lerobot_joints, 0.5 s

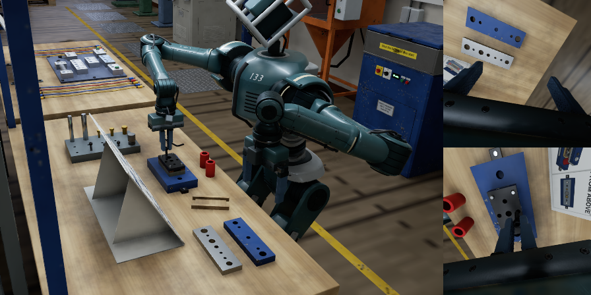R joints 100 40 -106 125 -88 78 -7, 348 -124 124, 0 0 -100, 100 1 0, 12. L joints 115 96 -93 127 -78 109 -137, 287 401 239, 0 0 -100, -18 98 0, 110. Torso joints 378. Base. Camera 821 1221 809, -41 -80 -43, -90 44 4
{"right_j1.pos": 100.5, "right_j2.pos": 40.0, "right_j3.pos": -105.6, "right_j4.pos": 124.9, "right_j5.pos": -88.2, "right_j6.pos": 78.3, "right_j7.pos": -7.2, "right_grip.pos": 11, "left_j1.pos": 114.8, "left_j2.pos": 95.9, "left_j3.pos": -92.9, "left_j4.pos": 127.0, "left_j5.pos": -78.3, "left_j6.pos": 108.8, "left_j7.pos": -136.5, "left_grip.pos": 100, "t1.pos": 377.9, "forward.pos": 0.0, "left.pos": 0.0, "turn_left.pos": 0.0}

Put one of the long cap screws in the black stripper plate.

{"right_j1.pos": 99.6, "right_j2.pos": 40.4, "right_j3.pos": -106.4, "right_j4.pos": 125.5, "right_j5.pos": -90.8, "right_j6.pos": 77.3, "right_j7.pos": -6.6, "right_grip.pos": 0, "left_j1.pos": 114.8, "left_j2.pos": 95.9, "left_j3.pos": -92.9, "left_j4.pos": 127.1, "left_j5.pos": -78.3, "left_j6.pos": 108.8, "left_j7.pos": -136.5, "left_grip.pos": 100, "t1.pos": 377.9, "forward.pos": 0.1, "left.pos": 0.1, "turn_left.pos": 0.0}
